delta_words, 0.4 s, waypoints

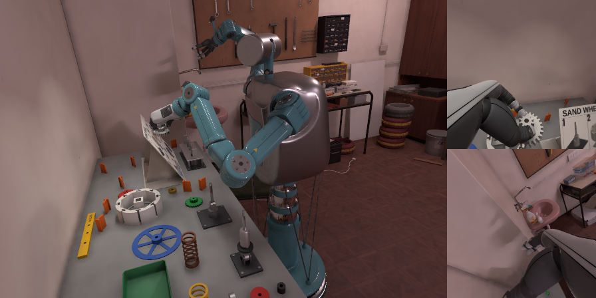R -150 58 1526, -93 36 -6, 9 38 92, 96, tips 15 -12 123, 21 106 124, 4 106 125. L -257 292 968, -29 71 65, 91 0 41, 11, tips 16 -28 124, 15 -63 125, 6 -45 62. Base. Camera 624, -3 38 93, 100 7 0

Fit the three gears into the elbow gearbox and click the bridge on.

R away 1 tipaway 0 L right 0 tipaway 0 close 11t501485495i502515495m500500500 B544501373
